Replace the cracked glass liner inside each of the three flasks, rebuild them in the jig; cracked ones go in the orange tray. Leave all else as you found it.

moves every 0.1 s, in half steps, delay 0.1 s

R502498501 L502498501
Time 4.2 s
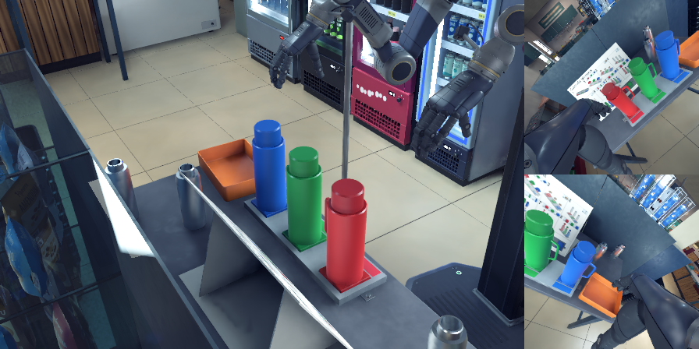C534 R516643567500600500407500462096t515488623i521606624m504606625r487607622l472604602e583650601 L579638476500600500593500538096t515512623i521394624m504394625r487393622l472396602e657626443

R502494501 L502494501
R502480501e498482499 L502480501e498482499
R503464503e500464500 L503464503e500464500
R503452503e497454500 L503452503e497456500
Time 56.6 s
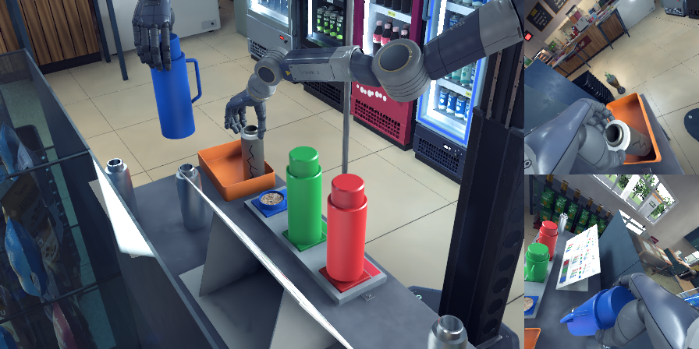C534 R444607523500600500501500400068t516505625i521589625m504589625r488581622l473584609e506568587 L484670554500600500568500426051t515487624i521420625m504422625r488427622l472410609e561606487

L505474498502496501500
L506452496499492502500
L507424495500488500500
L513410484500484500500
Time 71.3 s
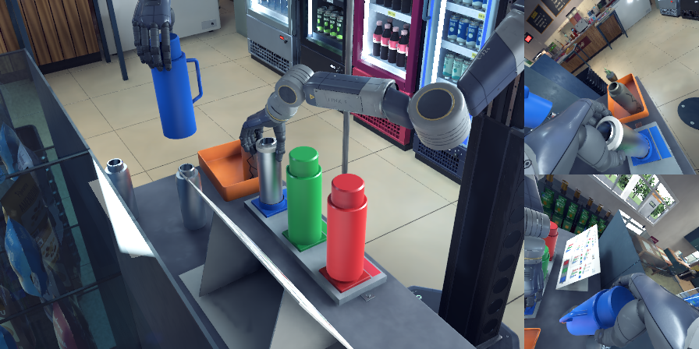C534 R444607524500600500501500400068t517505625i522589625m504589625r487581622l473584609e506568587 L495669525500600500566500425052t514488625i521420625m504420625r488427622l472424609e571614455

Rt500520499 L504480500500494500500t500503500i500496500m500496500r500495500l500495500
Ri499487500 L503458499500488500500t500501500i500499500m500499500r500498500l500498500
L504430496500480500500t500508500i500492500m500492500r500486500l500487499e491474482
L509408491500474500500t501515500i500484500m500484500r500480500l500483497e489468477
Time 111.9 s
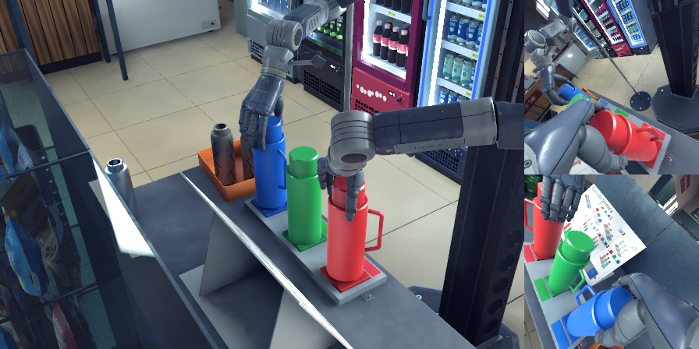C534 R495660524500600499441499419068t515504625i522588625m504587626r488582622l472584609e539615619 L532660460500600500492500400068t515494624i521411625m504412625r488418621l472416609e599596414

R502504501502604501500 L503502499500604500500e404468552
R502502501502606501500 L503502499498606499500
R504502502503598499500 L504502500498598499500e427476555
R505502503503580499500 L504502500498580499500
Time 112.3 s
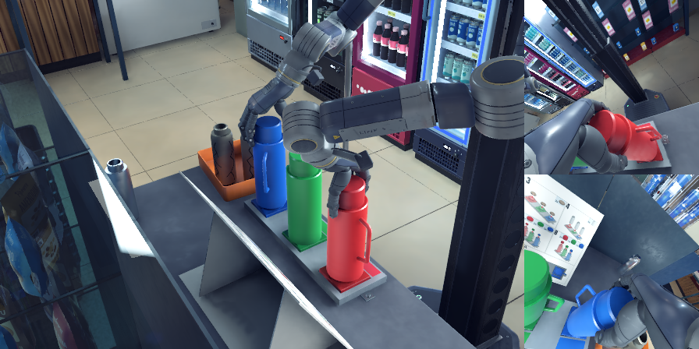C534 R495660524500600499401500483068t515504625i522588625m504587626r488582622l472584609e543630603 L532660460499600501425500434068t515495624i521411625m504412625r488418621l472416609e580590425

R505502503502556501500t502512500i499493500m500495500 L505502498498556499500t500488500i500508500m501505500
R506502501502530501500t499500500i500499500m500500501e486500470 L505502498500530500500t499500500i500500501m500501500
R506502501503512499500t500499500i500502500m500502500r500502500l500502500 L505502498499512502500t500501500i500498500m500498500r500498500l500498500
Rt499497500i500502500m500503500r500503500l500503500 L503502499t500502500i500497500m500497500r500497500l500497500
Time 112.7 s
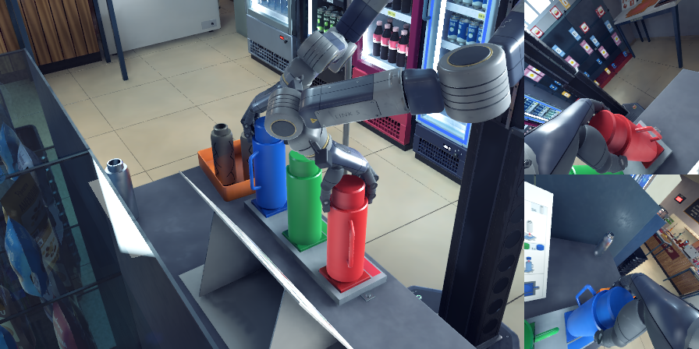C534 R495660525499600499404500527070t516503625i522588625m504588626r488582622l472584609e541633590 L532660460500600501404500472070t515496624i521411625m504412625r488418621l472416609e573587431

Rt500497500i500503500m500504499r500505500l500504500 Lt500503500i500496500m500496500r500495500l500496500
Rt500494500i500508500m500508500r500511500l501506499 Lt501507500i500493500m500492500r500488500l500490498
Rt500497500i499508500r500513500l501508497 Li500495500m500494500r500487500l500489497
Rt500498500m500504500l500508497
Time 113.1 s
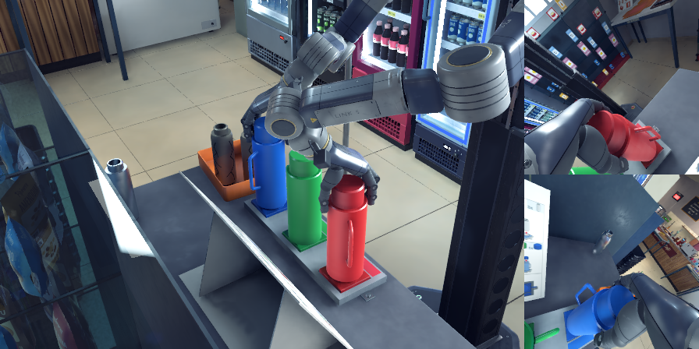C534 R495660524500600500404500528079t515499625i522594625m504593626r488588622l472590609e540633590 L532661459500600500404500474080t514500624i521405626m503407625r488412622l472409608e573587431

Ri499500500l499506498 Lt500501500
Rl499505498
L502494501500492500500
L502486501500478500500e504494493
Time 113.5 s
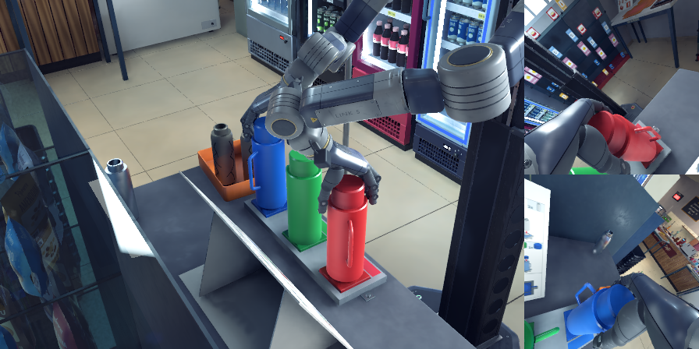C534 R495660525500600500404500528086t515497625i521598625m504597626r488598622l472598606e540633590 L532661460500600500404500474087t515504624i521403626m503403625r488402621l472402605e573587431

R502496501500492500500 L504486500500452500500e521496477
R502490501500478500500 L504494500500424500500e541512463
R503488499499452502500 L504498500500408500500
R503494499500424500500e517482573 L503498499500402500500e572522451
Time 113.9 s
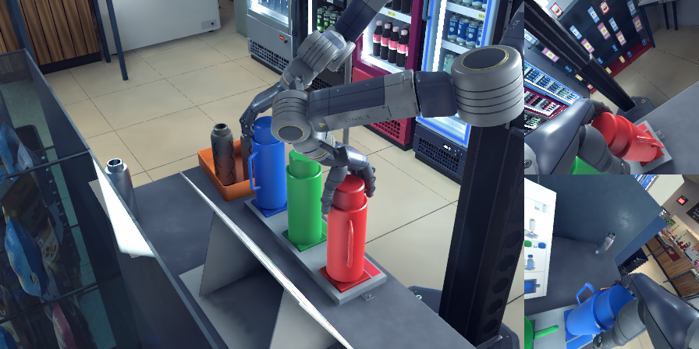C534 R495659525500600500402500520085t515496625i521598625m504597626r488598622l472598606e540633592 L532659460500600500419500441087t515504624i521403626m503403625r488402621l472402605e578588426

R504498502500406500500 L503498499500402500500
R503498504500402500500e502452589 L504500502502402501500e587518457
R503498504500400500500 L503500504502402501500
R502500501500400500500 L502498501500402500500e588510468
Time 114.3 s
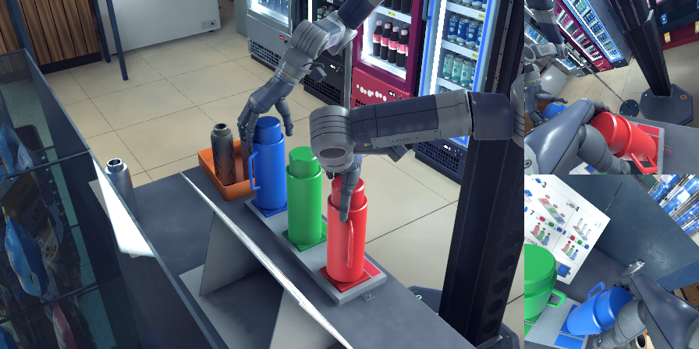C534 R495659524500600501410500456085t515496625i521598625m504597626r488598622l472598606e543626609 L533659459500600500481500402087t515504624i521403626m503403625r488402621l472402605e596592415

R500500500498404499500 L503498499500404500500
R499498502498410499500 L503500499500410500500e566488480
R500496500498416499500 L502500501500416500500e541458480
R500496500498428499500 L502498501500428500500e520444483
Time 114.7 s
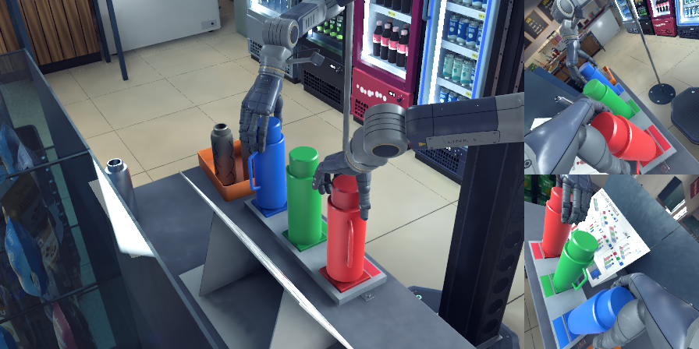C534 R496659525500600501463501407085t515496625i521598625m504597626r488598622l472598606e535610620 L533659459500600499551499414087t515504624i521403626m503403625r488402621l472402605e614592409

R500496500497436501500 L502498501502436501500
R500498500497438501500 L503500504502440501500e514500498
R503500499500438500500 L503500504500440500500e526550506
R503500499500436500500 L502500501500436500500
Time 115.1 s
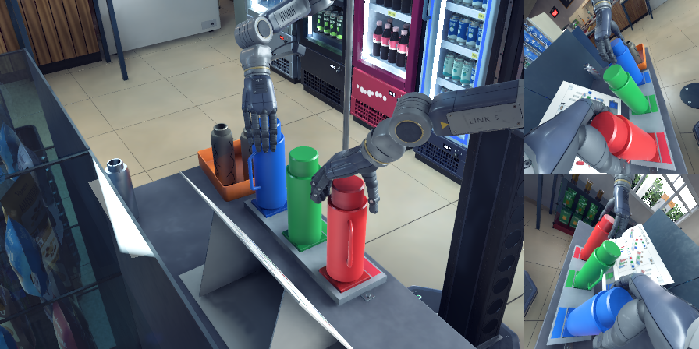C534 R495659525500600500514500401085t515496625i521598625m504597626r488598622l472598606e528605616 L533659460501600500587500450087t515504624i521403626m503403625r488402621l472402605e618585406

R503498499500432500500 L501498498499432502500
R502498501502420501500 L500498500499420502500
R502500501502408501500e446470421 L500498500500408500500
R502500501500402500500 L498498499498402499500
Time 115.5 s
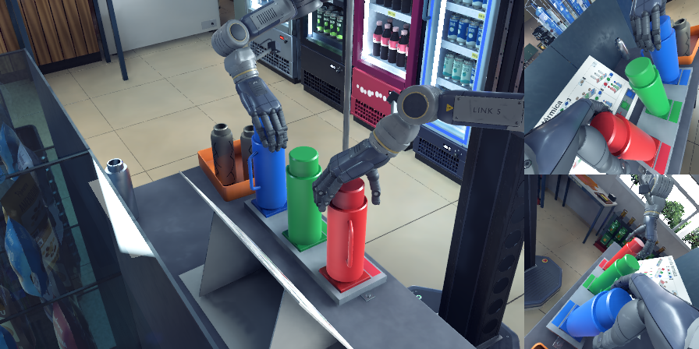C534 R495659525500600500563500422085t515496625i521598625m504597626r488598622l472598606e519603605 L533659460500600501600500501087t515504624i521403626m503403625r488402621l472402605e622602411

R502500501500402500500 L499500497498400499500e430570559
R502500501500402500500 L503502499498400499500e415548558
R502498501500404500500t500502500i500496500m500497500r500498500l500497501 L504502502498404499500t500496500i500503500m501504501r500504500l500501501e412534559
R503502499500424500500t500504500i500495500m500496500r500497500l500496502 L505504503498424499500t500494500i500504500m501506501r500505500l500502501
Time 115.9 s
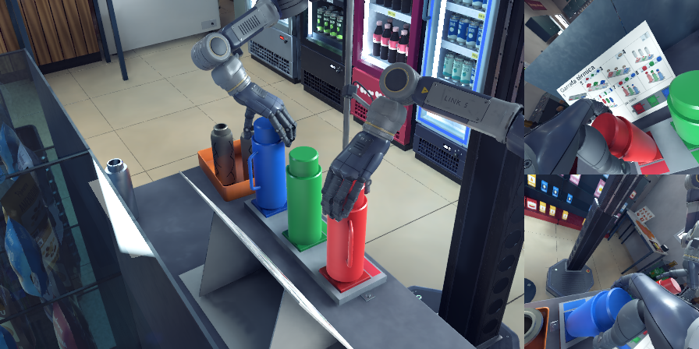C534 R495659525500600500599500486085t515497625i521598625m504597626r488598622l472598606e510596586 L532659459499600501572500569087t515504624i521403626m503403625r488402621l472402605e609618423

R503506499500452500500i500495500m500496500r500497500l500497501 L505508503499450497500i500504500r500505500l500503502
R504506502501476503500t500503500i500495500m500496500r500496500l500496502 L504508502499476497500t500495500i500504500m500505500r500505500l500505502
Rt500503500i500495500m500495500r500496500l500496502 Lt500495500i500504500m500505500r500505500
Rt500503500i500495500m500495500l500494501 Lt500495500i500504500m500505500r500505500l500503501
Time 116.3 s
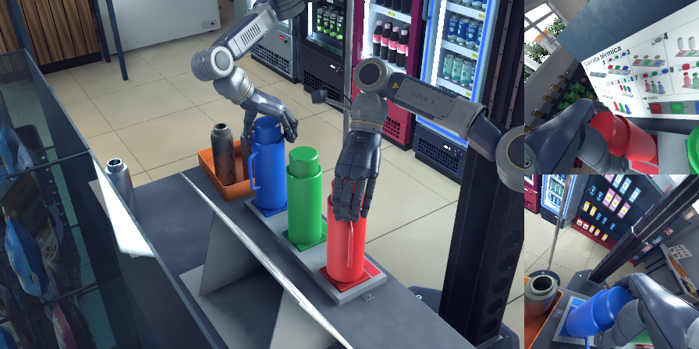C534 R495660524500600500596500527076t515500625i521591625m504593626r488594622l473593608e508594577 L532660460500600500538500592075t515498624i521407626m504409626r488408621l472405607e600623432

Rt500499500i500495500m500495500r500496500 Lt500497500i500501500m500501499r500504500l500505501
Ri501500500m500495500r500496500l500494500 L502500501500502500500t500487500i500505500m500503499r500503500
Rm500495500l500495500 L502498501500520500500t501478499i500510500m500505499
R502498501500502500500i500499500m500500499r499495500l500498500 L502498501500544500500t501474498i500513500m500507499e531480464
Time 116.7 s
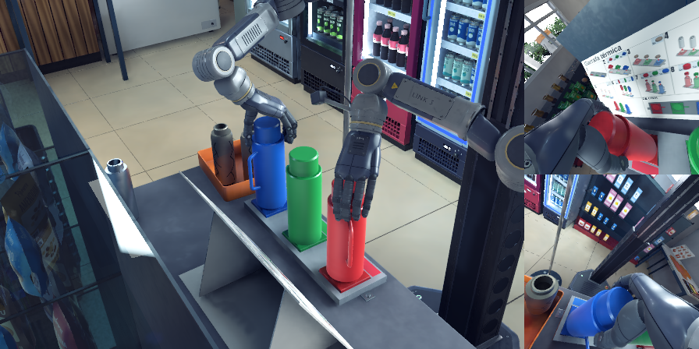C534 R495660524500600500596500527073t515499625i521588625m504587626r488589622l473586609e508594577 L532660460500600500538500592072t515496624i521409625m504410625r488413621l472412609e599623432

R502498501500520500500t500510500i499494500m500499499r499493500 L503498499499570502500t500474497i500516500m500510499r500501500l500501500
R502500501500546500500t500520500i499489500m500496499e503508529 L503500499499590502500r500502500l500502500e568452436
R504500502500572500500t501526499i499486499m500492499 L503500499500598500500
R504500502500594500500t502524500e522526576 L502500501500598500500e565426439
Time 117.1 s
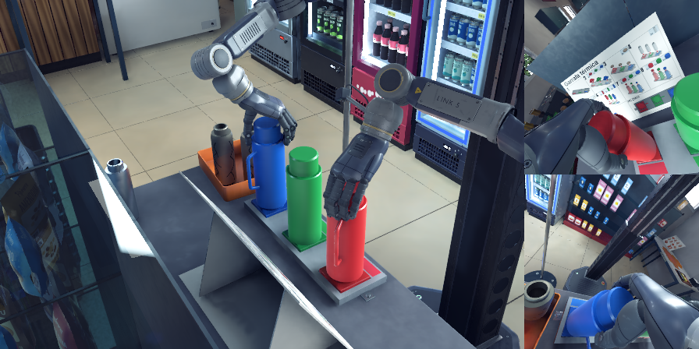C534 R495660525500600500599500511070t515502624i521588625m504587625r487583622l473584609e509594580 L532660460500600500578500563069t515494624i521409625m504410625r488415621l472413609e610616422

R502500501498604499500t502525499i499484499m501490499r500498500l500498500 L501500503500598500500
R501500503497602501500t503525499e540532590 L504500502500598500500
R501500503499586502500 L502500501502582501500
R503500504500568500500 L502500501502564501500
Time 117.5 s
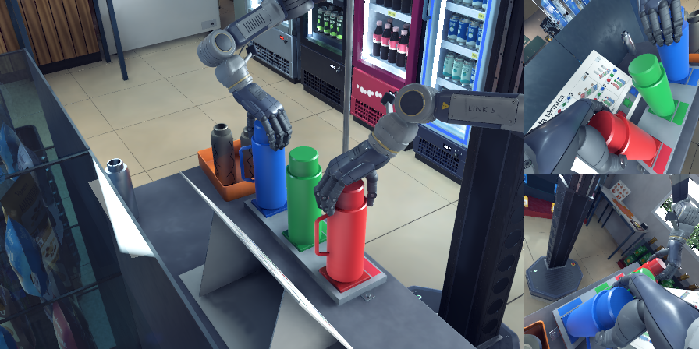C534 R495660524500600500580500440069t514502625i521587625m504586625r487581622l473582609e516601599 L533660460500600499600499492069t515494624i521409625m504410625r488416621l472414609e620597409

R504500502498558499500e533516546 L502500501503556499500
R502500501500556500500 L500500500501552498500
R503500504500556500500 L500500500500552500500
R503500504500556500500 L502498501499554502500e504546506
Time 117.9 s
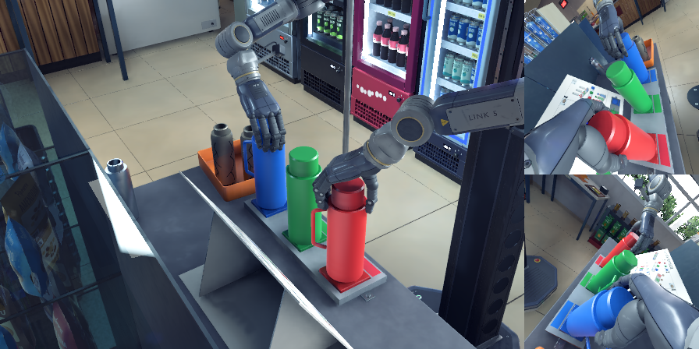C534 R495660524500600500543500410069t515502625i521587625m504586625r487581622l472582609e523605610 L533661459501600500586499450069t515494624i521409625m504410625r488416621l472414609e615580406

R504500502500556500500 L503498504500554500500e509582513
R504502502500564500500 L504500502500560500500
R504502502502576501500e545532523 L502500501500572500500
R503502504502584501500 L501500503500580500500
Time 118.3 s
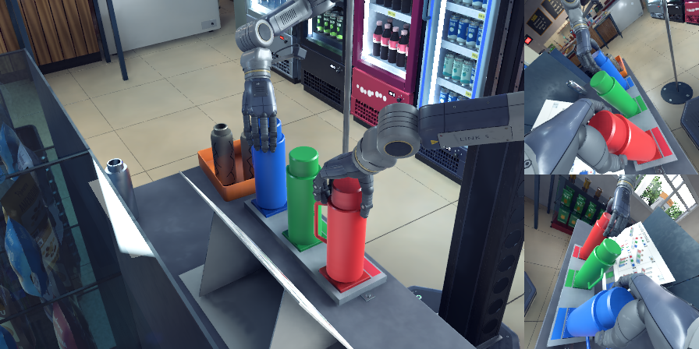C534 R495660524500600500499500400069t515503625i521587625m504586625r487581622l472582609e531607618 L533661459500600500558500419069t515494624i521409625m504410625r488416621l472414609e615592408

R503502504500586500500e543550495 L503500504500584500500
R504502502500588500500 L503500504500584500500
R504502502501594498500 L502500501500588500500
R502502501501600498500 L504500502500594500500e408484541
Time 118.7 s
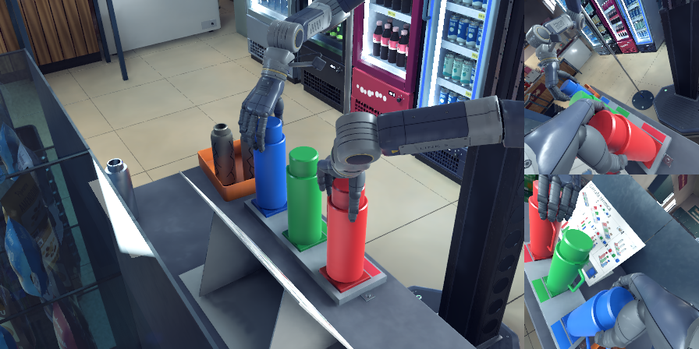C534 R495660524500600500439500421069t515503625i521587625m504586625r487581622l472582609e541619617 L532661459500600500500500400069t515494624i521409625m504411625r488416621l472414609e601594413

R502502501502604501500 L504500502499598502500e405470546
R504502502502606501500 L502500501499600502500
R505502503502594501500 L504500502500590500500e426480552
R505502503503576499500t502523499i499486499m500491499 L504500500498574499500t501477498i500514500m500509499
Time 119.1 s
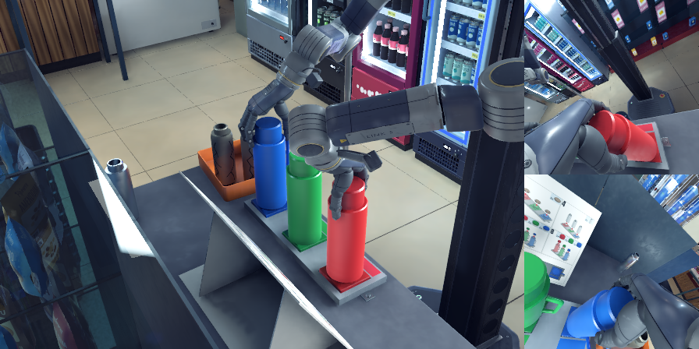C534 R495661524500600499401499487069t515502625i521587625m504586625r487581622l472582609e546633600 L532661460499600500433500426069t515494624i521409625m504411625r488416621l472414609e582590423

R506502501503550499500t501510500i500494500m500496500e478502451 L504500500498550499500t500490500i500506500m500504500
R506500501503526499500t500499500i500501500m500501500r500501500 L504498500498524499500t500501500i500499500m500499500
R505500503501510498500t500498500i500502500m500502500r500502500l500502500 L504498500500510500500t500502500i500498500m500498500r500498500l500498500
Rt500497500i500503500m500503500r500504500l500504500 Lt500502500i500497500m500497500r500496500l500496500
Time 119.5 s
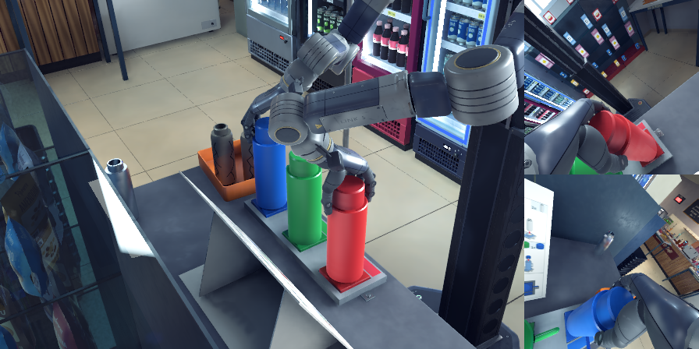C534 R495661524500600500404500527071t515502624i522588625m504587625r487581622l472582609e543635589 L532661460500600500410500457071t515496624i521409625m504410625r488416621l472414609e575587429

R504500500500500500500t500496500i500503500m500503500r500504500l500505500 Lt499503500i500496500m500496500r500495500l501498500
Rt500495500i500509500m500509500r500512500l500511498 Lt499509500i500493500m500492500r500488500l501492497
R502500501t500498500i499508500m500509500r500514500l500512496 Lt499509500i500496500m500495500
Ri499506500m500506500l500509497 L502500501t500505500i500499500l500494498
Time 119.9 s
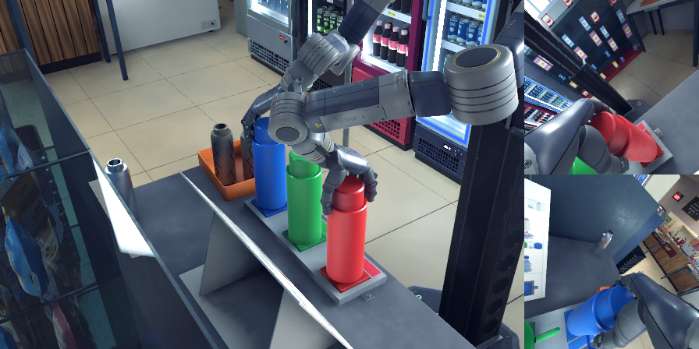C534 R495661524500600500404500528081t515497624i522594625m504592625r487587622l472589609e543635589 L533661460500600501409500458082t515501624i521403625m504405625r488409622l473410608e574587429

Ri499500500m500501500 Lt500499500
Rl500501500 Li500501500
R502494501500490500500i500498500 L503494499500488500500l500499500
R502490501500474500500 L503490499500472500500l499498499
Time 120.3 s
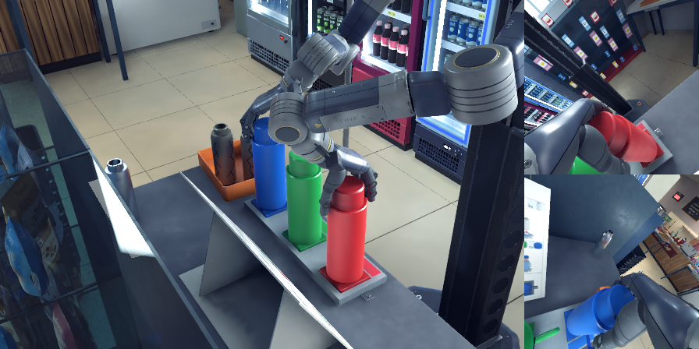C534 R495661525500600500404500528086t515497624i521598625m504598625r487598622l472598606e543635589 L532661460500600501409500458087t515504624i521403625m504403625r488402621l473404606e574587429

R504490502500446500500e511492550 L504490500499446502500e531502471
R504494502500418500500e516482575 L504494502499416502500e554508456
R504498502500404500500 L502498501500398500500
R504498500500402500500e499454587 L504500500500396500500e586518449
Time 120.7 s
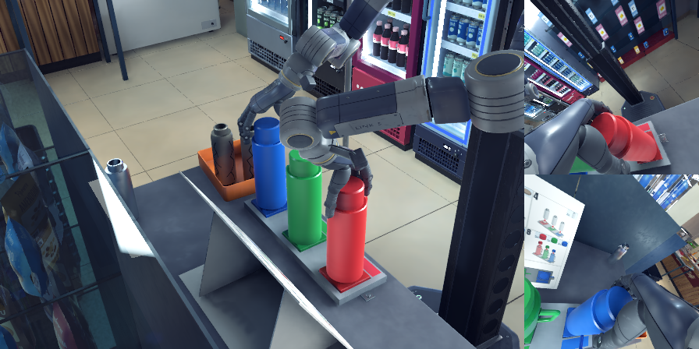C534 R495659525500600500401500488085t515497624i521597625m504598625r487598622l472598606e545633599 L532659460499600500433499425086t515504624i521403625m504403625r488402621l473405607e582588422

R503498499499400502500 L503498499500396500500
R502500501500400500500 L503498499502396501500e594512460
R501500503498404499500 L502498501502398501500
R499498502498408499500 L502500501500402500500e576486473
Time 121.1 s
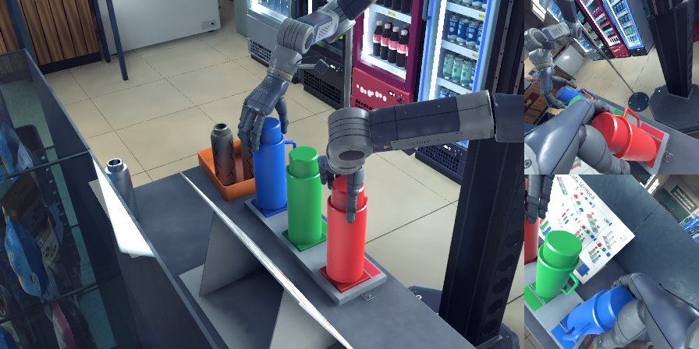C534 R496660525500600501436501423085t515497624i521597625m504598625r487598622l472598606e542620616 L532659459500600499507499400086t515504624i521403625m504403625r488402621l473405607e602592412

R500496500498418499500 L502498501502414501500
R498496499498434499500 L502498501502430501500e528456485
R501498498498444499500 L502500501500440500500
R503498499500448500500 L503500499500444500500
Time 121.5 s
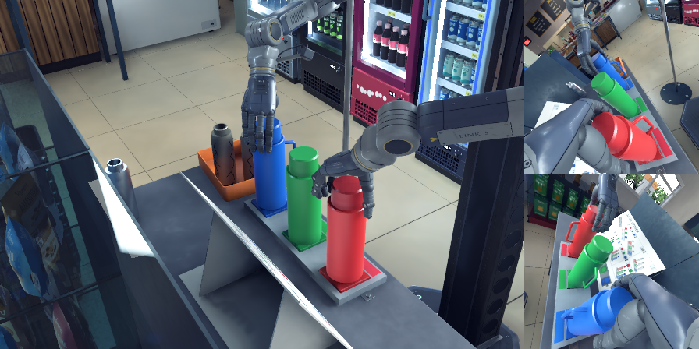C534 R495659525500600500492500400085t515497624i521597625m504598625r487598622l472598606e532609618 L532659459500600500567500425086t515504624i521403625m504403625r488402621l473405607e615586407

R502498501499448502500 L504500502500446500500e506486496
R502498501500448500500 L503498504500448500500
R503500499500450500500 L503498504500446500500
R502500501500450500500 L502498501500444500500
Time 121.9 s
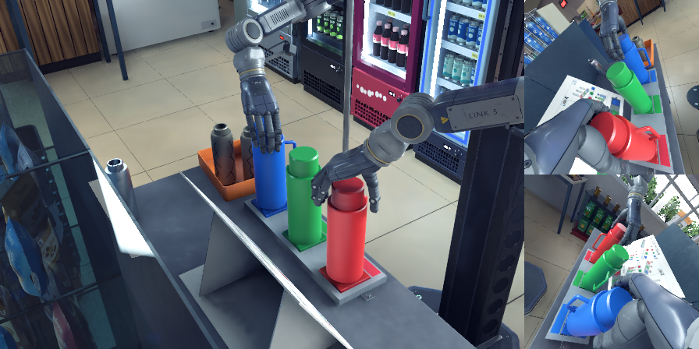C534 R495659525500600500532500405085t515497624i521597625m504598625r487598622l472598606e526607612 L533660460501600500591499458086t515504624i521403625m504403625r488402621l473405607e616581406

R504500502502434501500 L501500498499430502500
R502498501502416501500e448470429 L501500498499412502500
R500498500500406500500 L498498499499400502500
R500500500500404500500e454464409 L498498499500396500500e437588558
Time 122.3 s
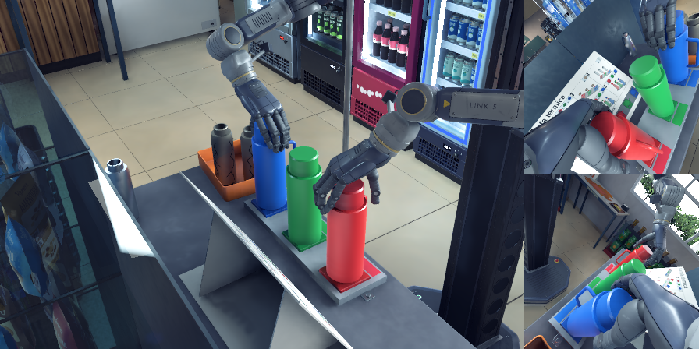C534 R495659525500600500574500433085t515497624i521597625m504598625r487598622l472598606e518603601 L533659460500600500599500511086t515504624i521403625m504403625r488402621l473405607e619600411

R502500501500402500500 L500500500498394499500
R502498501500402500500t500501500i500497500m500498500l500499501 L502500501498396499500t500497500i500502500m500502500r500502500l500502501e414558573
R504502502500420500500t500505500i500494500m500495500r501497499l500496502 L505504503498416499500t500494500i500505500m500505500r500505500l500506502
R504506502499446502500i500494500 L505510503499444497500t500494500i500505500m500505500r500505500
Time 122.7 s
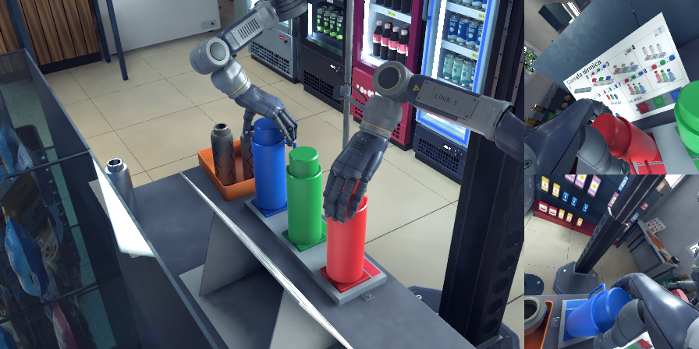C534 R495659525500600500600500501085t515497624i521597625m504597625r487598622l472597606e509596582 L532659459499600501562500579085t515503624i521403625m504403625r488403621l473406607e604617425

R504506500500472500500t500505500i500494500m500495500r500496500 L505508503499470497500t500494500i500505500m500505500r500505500
R504502500502490501500t500504500i500494500m500495500r500495500l500496501 Lt500494500i500505500m500505500r500505500l500506500
Rt500499500i500494500m500495500r500494500l500496501 Lt500494500i500505500m500505500r500505500
Ri500499500m500495500r500495500l500496501 Lt500499500i500501500m500501500r500505500l500505500
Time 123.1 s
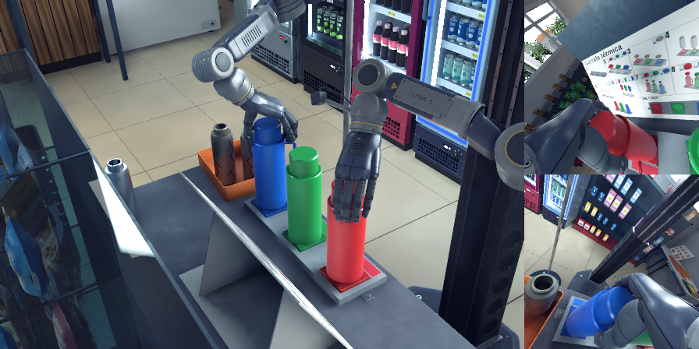C534 R495660525500600500596500528074t516501624i521589625m504591625r487593622l472593608e509595576 L533660460500600500538500593073t515496624i521409625m504409625r488409621l473413609e599621431

Rm500495500r500495500l500492501 Lt500492500i500504500m500501500r500504500l500497500
Rm500495500r500495500 Lt501482500i500509501m500504500
Rt499503500i500497500m501500500r500493500l500496500 L502500501500508500500t501472498i500514500m500507499
Rt500513501i500492501m500498500 L502500501500528500500t501474498e516486477
